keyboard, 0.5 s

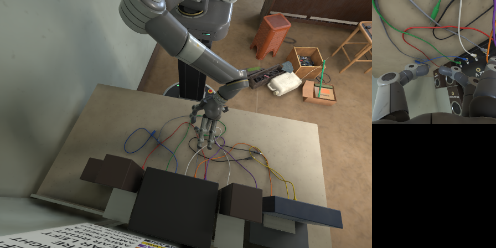R 37 738 346, -55 77 -31, 29 -17 -94, 21, tips 0 -24 158, 30 125 157, 0 21 161, -30 125 157. Base. Camera 863, 0 90 43, 100 0 0

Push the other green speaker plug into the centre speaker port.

> d56 f44 s1 i2 e27 l3
